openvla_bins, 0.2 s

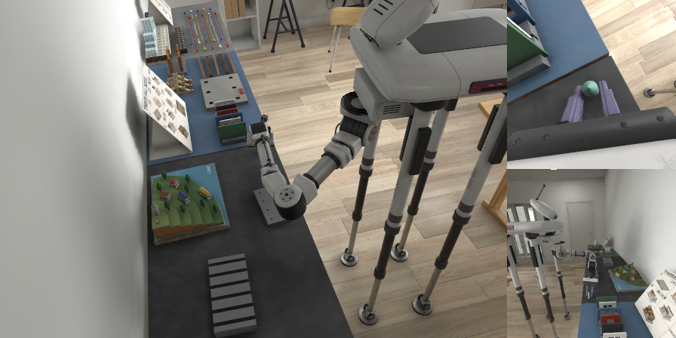R 38 -100 1666, 8 20 98, 100 -4 -7, 26. Base. Camera 1084, -8 -73 -68

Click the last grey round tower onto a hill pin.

128 128 128 128 128 128 2 128 128 128
